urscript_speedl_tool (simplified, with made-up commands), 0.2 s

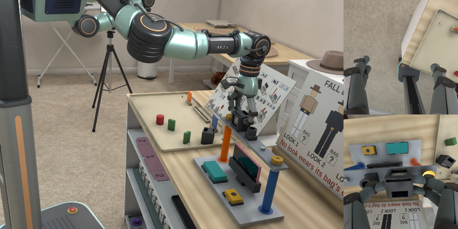R 249 444 986, 0 100 0, -30 0 95, 42, tips 0 -32 130, 12 26 128, -12 27 128. L -108 426 1708, 0 100 0, 61 0 -80, 126, tips 0 75 145, 12 -74 147, -12 -74 147. Base. Camera 643, 3 41 91, 100 -8 0

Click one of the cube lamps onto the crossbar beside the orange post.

right: speedl(in_tool([-0.002, -0.006, -0.028, 0.00, 0.00, 0.00]), a=5)
right: rq_move(201)
right: set_thumb([0.000, 0.000, 0.000])
right: set_index([0.000, 0.000, 0.000])
right: set_middle([0.000, 0.000, 0.000])
left: speedl(in_tool([0.000, 0.002, 0.000, 0.00, 0.00, 0.00]), a=5)
left: rq_move(0)
left: set_thumb([0.000, 0.000, 0.000])
left: set_index([0.000, 0.000, 0.000])
left: set_middle([0.000, 0.000, 0.000])
set_base([0.000, 0.000, 0.00])
